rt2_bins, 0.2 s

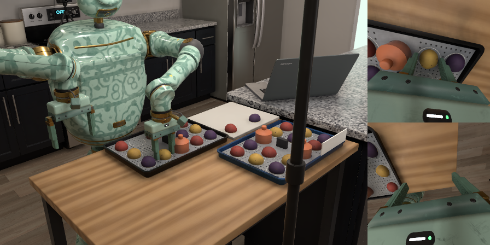R 418 -306 142, 0 0 -100, 5 -100 0, 110. L 514 -50 32, 1 1 -100, -2 -100 -1, 52. Base. Camera 1386 -701 596, -70 60 -39, 66 75 -3

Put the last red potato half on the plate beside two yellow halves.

0 128 128 128 128 128 128 0 128 126 142 128 126 128 129 128 128 128
